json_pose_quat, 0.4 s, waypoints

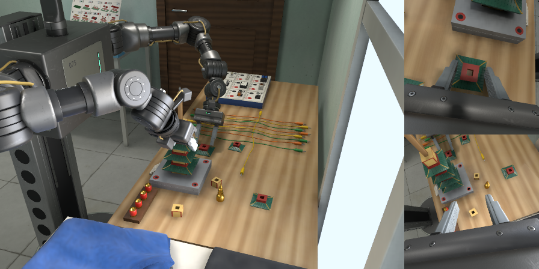R 525 -182 263, 10 63 -77, 99 -16 0, 52. L 475 189 43, -1 -63 -77, -100 2 0, 52. Base. Camera 803 -933 762, -25 82 -51, 96 29 1
{"right": {"position": [0.525, -0.182, 0.263], "rotation": [0.219, -0.716, -0.612, -0.256], "gripper": 0.052}, "left": {"position": [0.475, 0.189, 0.043], "rotation": [0.241, 0.660, -0.672, 0.235], "gripper": 0.052}, "base": [0.000, 0.000, 0.000]}

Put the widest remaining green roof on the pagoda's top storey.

{"left": {"position": [0.475, 0.189, 0.028], "rotation": [0.240, 0.660, -0.672, 0.235]}, "base": [0.000, 0.000, 0.001]}
